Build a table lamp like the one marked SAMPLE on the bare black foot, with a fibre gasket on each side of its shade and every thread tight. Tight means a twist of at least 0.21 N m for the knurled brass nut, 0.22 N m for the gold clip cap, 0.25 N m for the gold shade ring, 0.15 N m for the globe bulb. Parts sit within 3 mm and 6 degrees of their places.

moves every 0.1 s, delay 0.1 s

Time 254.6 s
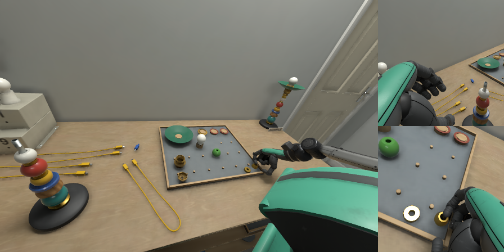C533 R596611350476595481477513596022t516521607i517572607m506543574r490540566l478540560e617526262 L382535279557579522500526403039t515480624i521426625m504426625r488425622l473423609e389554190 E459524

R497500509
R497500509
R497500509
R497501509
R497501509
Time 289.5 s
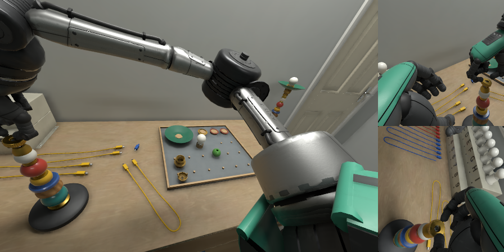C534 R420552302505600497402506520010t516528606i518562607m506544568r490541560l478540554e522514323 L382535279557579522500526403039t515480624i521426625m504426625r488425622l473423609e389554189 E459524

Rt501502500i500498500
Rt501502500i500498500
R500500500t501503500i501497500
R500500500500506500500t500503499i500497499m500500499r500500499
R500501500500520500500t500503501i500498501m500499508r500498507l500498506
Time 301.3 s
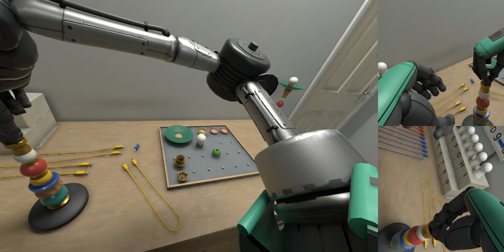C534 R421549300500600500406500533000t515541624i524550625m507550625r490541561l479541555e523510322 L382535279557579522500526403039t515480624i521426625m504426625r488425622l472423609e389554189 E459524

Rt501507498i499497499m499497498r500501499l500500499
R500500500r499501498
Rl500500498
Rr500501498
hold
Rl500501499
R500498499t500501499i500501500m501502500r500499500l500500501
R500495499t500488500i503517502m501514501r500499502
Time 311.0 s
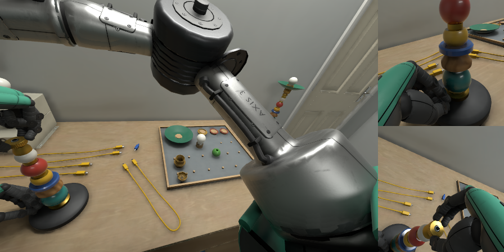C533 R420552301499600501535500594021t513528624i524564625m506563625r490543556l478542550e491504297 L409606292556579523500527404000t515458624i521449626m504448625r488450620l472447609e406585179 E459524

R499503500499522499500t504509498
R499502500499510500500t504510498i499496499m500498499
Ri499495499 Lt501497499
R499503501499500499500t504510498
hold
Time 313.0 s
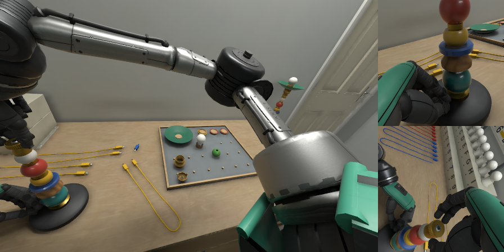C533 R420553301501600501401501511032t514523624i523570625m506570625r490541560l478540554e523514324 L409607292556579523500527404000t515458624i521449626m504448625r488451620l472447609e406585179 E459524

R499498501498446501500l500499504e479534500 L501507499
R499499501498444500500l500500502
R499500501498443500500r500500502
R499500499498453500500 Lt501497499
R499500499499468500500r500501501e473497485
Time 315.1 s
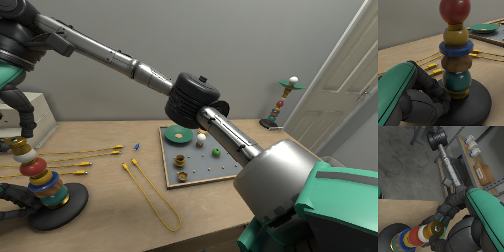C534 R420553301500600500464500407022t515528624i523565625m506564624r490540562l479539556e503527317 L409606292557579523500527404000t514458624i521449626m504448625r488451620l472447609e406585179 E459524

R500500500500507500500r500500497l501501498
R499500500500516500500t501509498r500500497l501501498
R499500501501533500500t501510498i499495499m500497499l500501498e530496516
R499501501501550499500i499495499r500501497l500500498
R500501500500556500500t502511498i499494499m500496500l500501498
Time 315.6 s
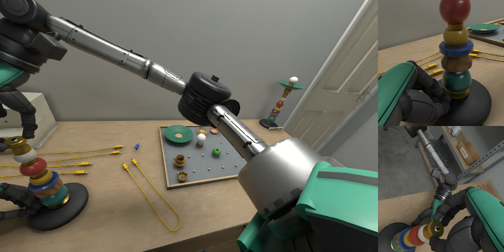C534 R420553301501600501426502433021t514528624i524565625m506564624r490540558l479540553e514526323 L409606292557579523500527404000t514458624i521449626m504448625r488451620l472447609e406585179 E459524

R499502500500556501500t502512497i499493498m500495499e533478508
R499502501500555501500t503513497r499501499l500501499
R499502501500554500500t503512497
R499502501500554500500t503510498i499495499m500497499r499502499 L501508499
R499503501500557500500t503509498e482470483
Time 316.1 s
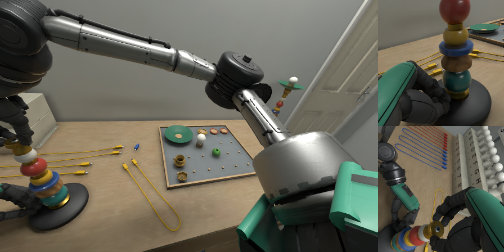C533 R420552301500600500401500516021t514528624i524564625m506564625r490542556l478542551e524516324 L409607292556579523500527404000t514458624i521449626m504448625r488451620l472447609e406585179 E459524

R499503501501560500500i499496499
R498503501501561499500t503509498m500498499e462477472
R498503501501561499500t503508498
R498502501501561499500e454491464
R499503501501561499500t503511497e454495460
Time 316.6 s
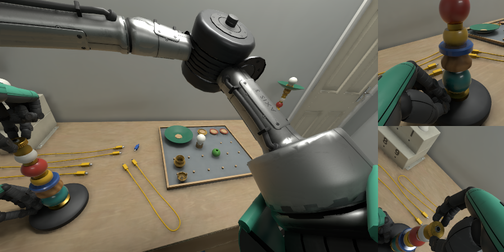C533 R420553301499600500479500598021t514527624i524563625m506563624r490543556l478542551e504502309 L409607292556579523500527404000t514458624i521449626m504448625r488451620l472447609e406585179 E459524

R499502501501561499500t504513497i499496499m500497499
R498502500500555499500t504514497i499495499
R499502500500540499500m500496499
R499502500499524499500
R499502501499511499500
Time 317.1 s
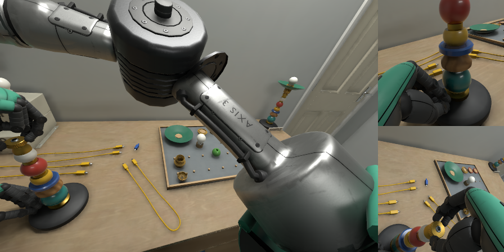C533 R420552301499600501555500583021t514528624i524563625m506564624r490543556l478542551e489505295 L409607292556579523500527404000t514458624i521449626m504448625r488451620l472447609e406585179 E459524

Rt504511498i499495499
Rt504510498i499496499m500496499
Rt504509498m500497499
R499502500499497499500t503506499i499498500m500498500
R499502500499489499500t500501500i500499500m500499500
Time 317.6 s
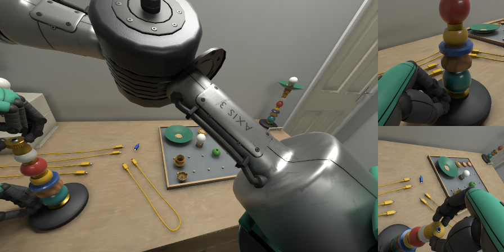C533 R420552301500600501559499581021t514527624i524563625m506564625r490543556l478542551e488504292 L409607292556579523500527404000t514458624i521449626m504448625r488451620l472447609e406585179 E459524

R500502500499476499500t500499500i500501500m500501500e514502521
R500502501498458499500t500499500i500501500m500502500e525496530
R499502501498446499500t499498500i500502500m500503500
R500500500499441500500t499498500i500503500m500503500e543492535
R500500500499439500500t499497500i500504500m500503500
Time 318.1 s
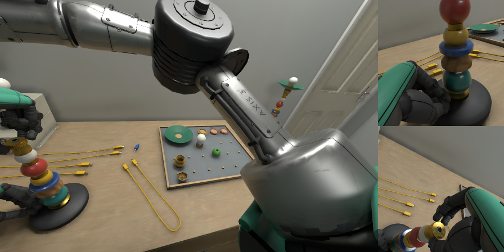C533 R420553301500600500497500600027t514524625i524565626m506567625r490543556l478542551e498502303 L409607292557579523500527404000t514458624i521449626m504448625r488451620l472447609e406585179 E459524

R500500500499439500500
R500501500499439499500t501499500i500503500m500502500r500499502l500498502
R500500500498439499500r500498506l501498505e537525528
R500499501498441500500i500502500r500499504l500499504
R499499501498444500500m500501501r500499503l500499503
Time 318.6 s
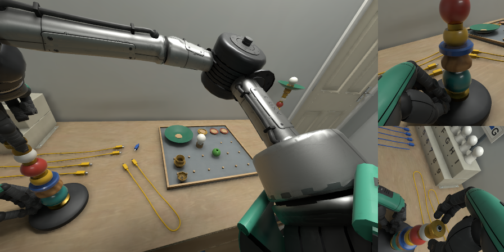C534 R420553301501600501405501532033t515522625i524570626m506570625r490541560l479540555e522511322 L409606292556579523500527404000t514458624i521449626m504448625r488451620l472447609e406585179 E459524

R499498501499446500500r501498503l500500502e505527510 L501507499
R499499501499446500500m500501500r501498504
R498499501498446501500r500499503l501500502e479533500
R498500501497445500500
R499500501498443500500r500501501l500500502
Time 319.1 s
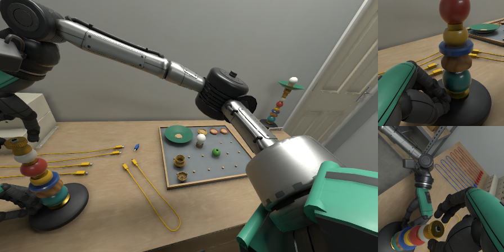C533 R420553301500600501421501438034t515522625i524571626m506571625r490539564l479539558e516527324 L409607292556579523500527404000t514458624i521449626m504448625r488451620l472447609e406585179 E459524

R499500500498451500500r500501501l500500502
R499500499499466500500r500501501e469498483
R500500500499482499500
R500500501500493499500
hold
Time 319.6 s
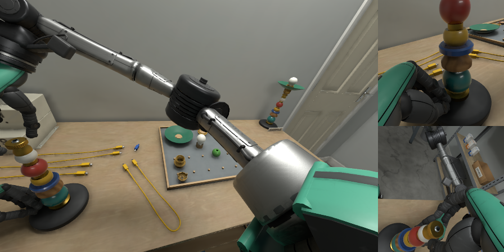C533 R420553301500600500464500407034t515522625i524571626m506571625r490540566l479539560e504528318 L409607292557579523500527404000t514458624i521449626m504448625r488451620l472447609e406585179 E459524

hold
hold
R500500500499501500500t500502500i500498500m500499500
R500500500499502500500t500506500i500494500m500495500
R500500501499508500500
R500501501500517500500t500505500i500495500m500495500e518498511
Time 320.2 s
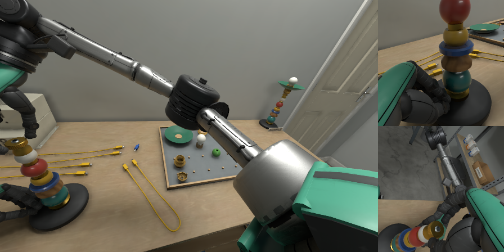C533 R420553301500600500460500408026t515526625i524566626m506567625r490540566l479539560e504528318 L409607292557579523500527404000t514458624i521449626m504448625r488451620l472447609e406585179 E459524

R500501501501532500500t501503499i500499499m500500499
R500501500501545499500t501507498i499497499m500499499r500500498l500500498
R500501500500552500500t502512496i499494498m500496498r500500497l501500497e537486514
R499501500500554501500t502512497
R499501500500554501500t502512497i499492498m500494499r500500497l501501497
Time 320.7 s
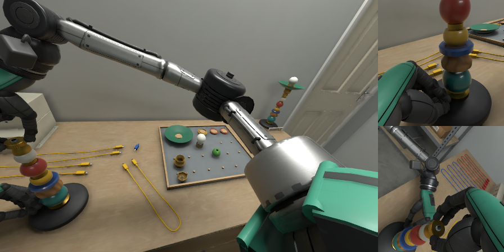C533 R420553301501600501407501464021t514529624i524565625m506566624r490540563l479539557e521522325 L409607292556579523500527404000t514458624i521449626m504448625r488451620l472447609e406585179 E459524

R499501500500554500500t502512497r500500497
R499501500500554500500l500500498
R499501500500554500500r500500497l500500498e487469485
R499501501500554500500
R499502501501554499500t503512497i499494498m500496498r500501497l500501498
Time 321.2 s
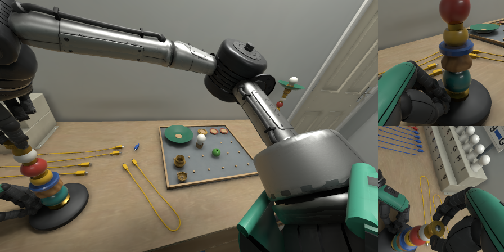C534 R420553301500600499418500558021t514529624i524564625m506565625r490540559l479540554e519508320 L409607292556579523500527404000t514458624i521449626m504448625r488451620l472447609e406585179 E459524

R498502501501554499500
R498501501501554499500t503511498m500497499l500501498e459487469
R499501501501554499500t503512497i499495499r499501499
R499502501501554498500e459498465
R499502501500554498500
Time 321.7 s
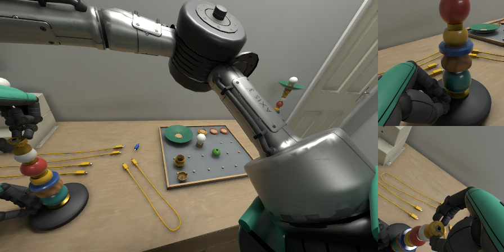C533 R420553301499600500503500600021t514528624i524564625m507565624r490541557l478541551e499502305 L409606292556579523500527404000t514458624i521449626m504448625r488451620l472447609e406585179 E459524

R499501500500552499500t503512497r500501499
R499502500500540499500t503511497
R499502501500525498500r500502499
R500502501499513499500t504510498i499496499
hold
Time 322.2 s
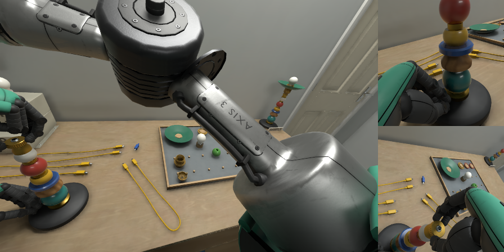C533 R420552301500600501559500581021t513528624i524564625m507565625r490543556l478541551e488505293 L409606292556579523500527404000t514458624i521449626m504448625r488451620l472447609e406585179 E459524

hold
R499501501500500500500
hold
hold
hold
R500501501499491498500t504509498m500498499e504502507
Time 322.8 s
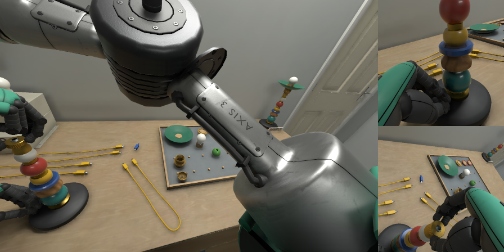C534 R420552301499600501561500579021t514528624i524564625m506565625r490543556l478541551e488504292 L409606292556579523500527404000t514458624i521449626m504448625r488451620l472447609e406585179 E459524

R500502501498480498500t502504499i500498499m500499499e509504517
R500502502498463499500t499500500i500501500m500501500
R500501502499448500500t498499500i500501500e535487531
R501501501499441500500t498499500i500502500m500502500 Lt501497498
R501501500499440499500t498499499i500503500m500503500
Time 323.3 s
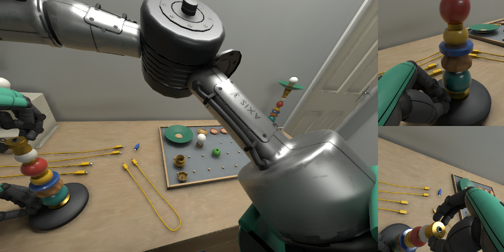C534 R420553301499600500515500599024t515526625i524565625m506566624r490543556l478541551e497502302 L410606292557579523500527404000t514458624i521449626m504448625r488451620l472447609e406585179 E459524

R500500500499439499500t499497499i500504500m500504500 Li500502499
R500500500499439500500
R500500500499439500500t500498500i500503500r500499501l500499501e540523530 Li500502499
R500500500499440500500r500500503l501498503
R499499501499442500500t501500501m500501501r500499504l501498505
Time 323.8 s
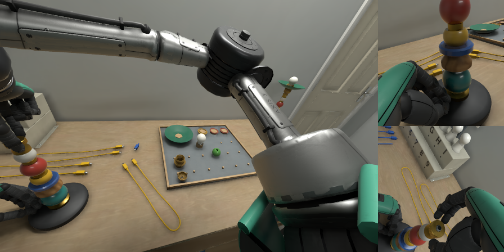C534 R420553301501600500418501557032t514523624i524569625m506570625r490543556l478541551e519508320 L409606292557579523500527404000t514458623i522449626m504448625r488451620l472447609e406585179 E459524

R499499501498445501500r500497505e509528512
R499500501498446501500r500498506
R499499501499447501500r500500503l500500502e483533502
R499500501499445500500r500500503
R499500501498442500500r500500502l500500502
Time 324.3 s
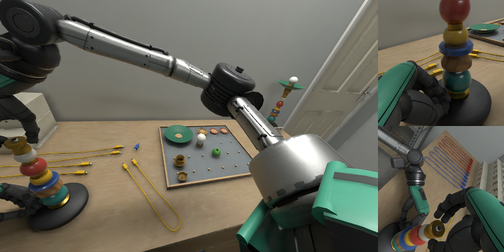C534 R420553301500600501408501462033t514522625i524570625m506571625r490541564l479539557e521523325 L409606292556579523500527404000t514458623i522449626m504448625r488451620l472447609e406585179 E459524

R499500501498447500500
R499500500498461500500r500500501l500500502
R499500500499477500500e480494488
Lt501496499i499503499
R500500501500498499500
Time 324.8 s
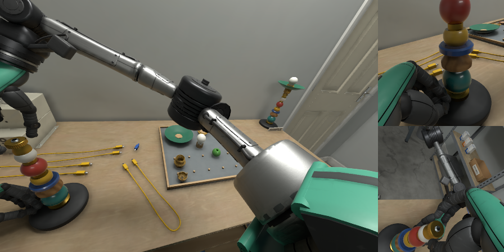C534 R420553301499600499462499408033t514523625i524570625m506571625r490541566l478539559e504528318 L410606292557579523500527404000t514458623i522449626m504448625r488451620l472447609e406585179 E459524

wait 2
Li500503499
hold
R499501500
hold
R499501501
hold
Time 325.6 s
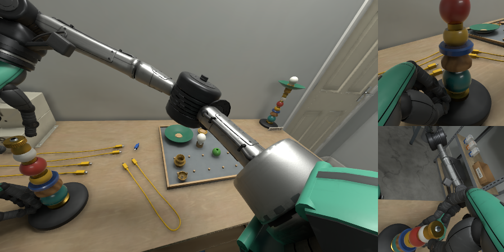C534 R420553301500600500464500407033t514523625i524570625m506571625r490541566l478539560e504527317 L410606292557579523500527404000t514458623i521449626m504448625r488451620l472447609e406585179 E459524

hold
Rt501503500i500499500m500497500
R500500500501501500500t501506500i500496500m500495500
R500500500501508500500m500495500
R499500500500519500500t500504500i500496501m500496500
R499500501500537500500t500502499i500501500m500499499
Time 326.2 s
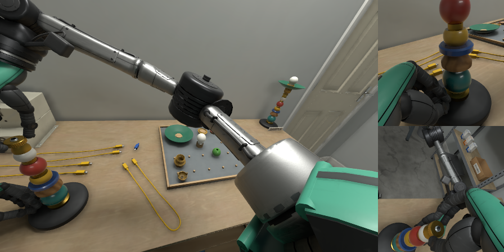C534 R420553301500600500452501413024t515527625i524567625m506566626r490541566l478539560e507527320 L410606292557579523500527404000t514458623i521449626m504448625r488451620l472447609e406585179 E459524

R500501501500552500500t501508498i499499499m500497498r500500499l501500499e543492519
R501501500500557501500t502512497i499496499m500495498r500500497l501500497
R500500499500556501500t502513496i499495498m499494498
R499501499500554501500i499495499r500500497l501500497
R499501499500553501500t502513497i499494499m500493498r500500497l501501497e506470494
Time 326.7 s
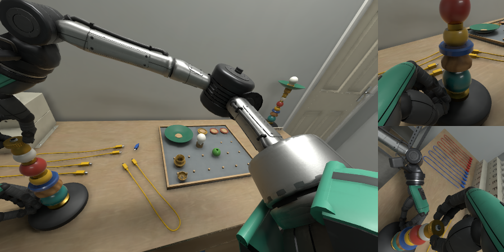C534 R420553301501600500402501482021t514529624i523566625m506565625r490540563l479539557e522522325 L409606292557579523500527404000t514458623i521449626m504448625r488451620l472447609e406585179 E459524

R499501499501555500500m500494498
R498501500501558500500r500500497l500500498
R498501500501560500500l500500498e470473477
R498501501501561500500t504511497i500496498m500495498r500501497l500500498 L501508499
R498501501501561499500t504510498i500497499m500496499l500501498e455484466
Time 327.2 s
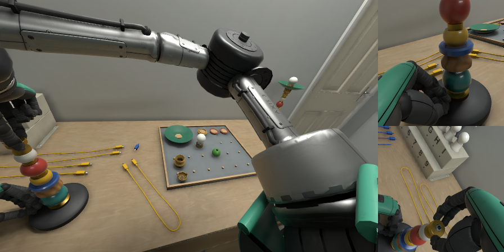C534 R420553301499600499443501582021t513529624i523565625m506564625r490541559l479540553e513505316 L409606292556579523500527404000t514458623i521449626m504448625r488451620l472447609e406585179 E459524

R498501501501561499500t504509498
R498501501501561499500t503510498r499501498l500501499e454497461
R498501501501561499500l500501499
R499501500501552499500r499501499e463508465
R499502500501536499500t504509498r500501499
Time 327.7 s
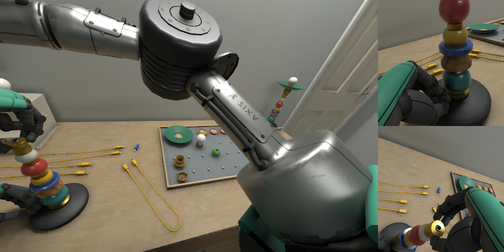C533 R420553301499600500544501590021t513529624i524566625m506564625r490542556l478541551e491505297 L409607292556579523500528404000t514458623i521448626m504448625r488451620l472447609e406585179 E459524

R499502501501521499500t504508498i499498499
R499501501500509499500t504507498r500501500
Rm500497499 L501507499
Rt503509498i500496500m500496499
Rt502512497i500495499m500494498
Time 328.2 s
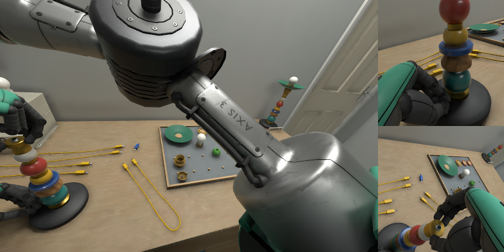C534 R420553301500600500560500580021t514529624i523566625m506564625r490543556l478541551e488504292 L410606292556579523500527404000t514458623i521448626m504448625r488451620l472447609e406585179 E459524

R499501502500495500500t501506499i500497500m500497499
R499501502500487500500t500499500i499500500m500501500e507500511
R499501502500473500500i499502500e517501523
R499501503499455500500t500498500i500502500m500502500e529491529
R500501502499444500500t500498500i500503500m500502500
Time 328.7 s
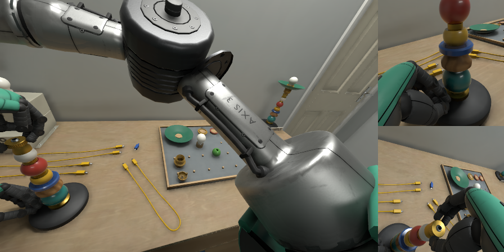C534 R420553301500600500535500594024t514527624i523567625m506566625r490543556l478541551e491504297 L410606292557579523500527404000t514458623i521448626m504448625r488451620l472447609e406585179 E459524

R501500501500441500500t500498500i500503500m500503500
R500500500500440500500i500501500
R499500500499439500500i500499500
R500500501499439500500t500498500i500499500m500502500r500499502l500499502
R500499501499440500500i500501500r500500504l500498505e536523526
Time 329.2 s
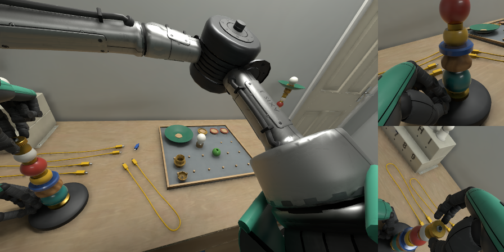C534 R420553301501600500432500573029t515525624i523569625m506569625r490543556l478541551e513504315 L410606292557579523500527404000t514458623i521448626m504448625r488451620l472447609e406585179 E459524

R499499501499442500500r500499505l500499504
R499500501499444500500r500499503
R499500501499446501500r500497504l501500502
R499499501498447501500
R499499501498447500500r500499503l500500502e479532499
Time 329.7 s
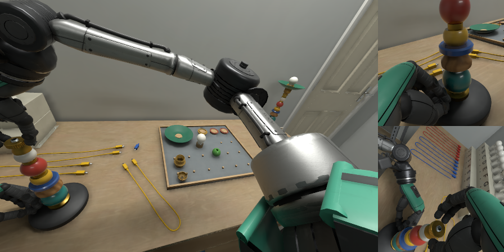C534 R420553301500600501405501470032t514523624i523570625m506570625r490540563l479540556e522522325 L409606292556579523500527404000t514458623i521448626m504448625r488451620l472447609e406585179 E459524

R498500501499444500500r500500502l500500502
R498501501499443500500
R499500500499454500500r500501502
R500501499499469499500l500500501e474495484
R500500500499485499500
